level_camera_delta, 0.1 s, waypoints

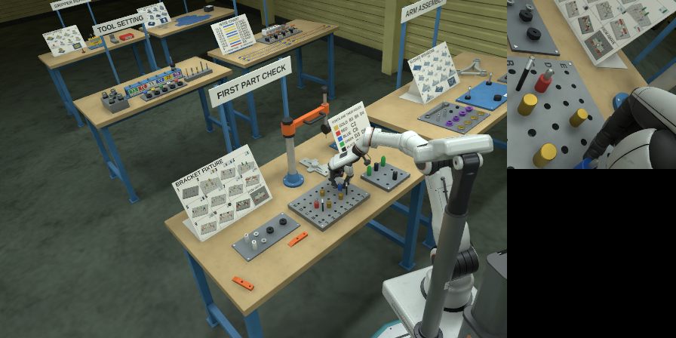R 257 1149 1413, 0 100 1, -97 -1 25, 5, tips 22 49 176, 22 86 178, 9 64 89, -14 61 80, -31 59 72. Base. Camera 1211, -8 57 81, 99 14 0

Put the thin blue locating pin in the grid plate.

R501503500500500500495t502519494i503482494m500500500r500500500l501500500
